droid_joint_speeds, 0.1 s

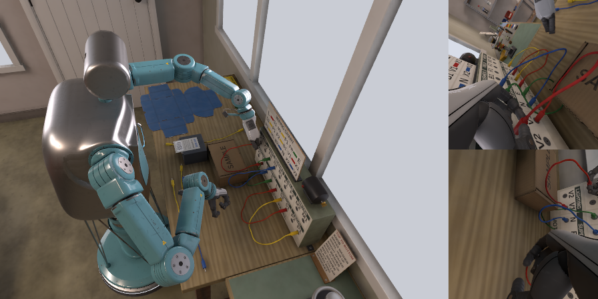R joints 40 55 -60 134 22 -84 18, 401 -242 823, 11 -48 -87, 76 61 -24, 13, tips 18 27 107, 17 67 108, 6 44 74. L joints 96 14 -103 62 114 -41 -57, 617 -1 901, 27 1 -96, -2 100 0, 1, tips 16 -35 105, 18 -58 108, 7 -45 63. Torso joints 273. Base. Camera 216 -792 1800, 22 65 -73, 96 -28 3

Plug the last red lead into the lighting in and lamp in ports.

[-0.01, 0.02, 0.00, 0.02, -0.01, 0.00, 0.01, 0.86, 0.000, 0.000, 0.000, 0.000, 0.000, 0.000, 0.000, 0.000, 0.000, 0.02, 0.01, -0.01, 0.03, -0.01, 0.01, 0.03, 1.00, 0.000, 0.000, 0.000, 0.000, 0.000, 0.000, 0.000, 0.000, 0.000, 0.000, 0.000, 0.000, 0.00]
